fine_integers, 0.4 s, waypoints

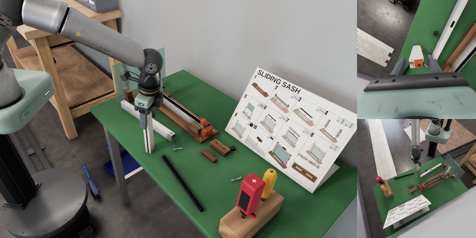R 605 -12 151, -10 2 -99, 17 98 0, 59. Base. Camera 834 -702 742, -14 76 -63, 98 18 0
60498,-1212,15053,-2638,-30273,-171,5854,0,0,0

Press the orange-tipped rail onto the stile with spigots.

60316,-1141,17020,-2214,-26103,-573,5854,-8,-2,-1
